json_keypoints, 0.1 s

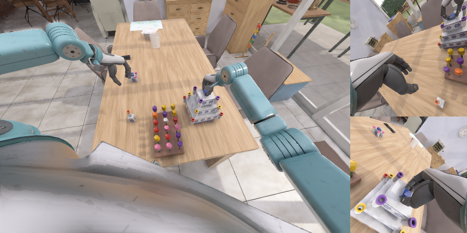R 598 38 208, 1 1 -100, 82 57 2, 21, tips 15 29 124, 21 65 125, 4 65 124. L 419 401 319, 0 0 -100, -99 10 0, 41, tips 15 -19 124, 21 -75 126, 4 -75 125. Base. Head 22 57. Camera 108 26 672, 50 20 -84, 37 -93 0
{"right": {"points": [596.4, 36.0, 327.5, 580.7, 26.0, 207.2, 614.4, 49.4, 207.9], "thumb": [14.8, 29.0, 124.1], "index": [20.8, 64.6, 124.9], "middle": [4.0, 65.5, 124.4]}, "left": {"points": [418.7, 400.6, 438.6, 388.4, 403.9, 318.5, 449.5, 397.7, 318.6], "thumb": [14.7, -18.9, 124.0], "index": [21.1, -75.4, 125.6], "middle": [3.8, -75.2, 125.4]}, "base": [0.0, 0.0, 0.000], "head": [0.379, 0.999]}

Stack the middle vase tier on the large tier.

{"right": {"points": [596.2, 36.0, 322.7, 586.8, 30.3, 202.5, 608.2, 45.2, 202.9], "thumb": [16.2, 45.3, 119.6], "index": [20.2, 53.3, 120.9], "middle": [4.2, 60.4, 122.6]}, "left": {"points": [418.6, 400.6, 438.6, 388.0, 403.9, 318.6, 449.6, 397.6, 318.7], "thumb": [14.8, -18.7, 124.0], "index": [21.0, -76.0, 125.5], "middle": [3.8, -75.9, 125.3]}, "head": [0.377, 0.999]}
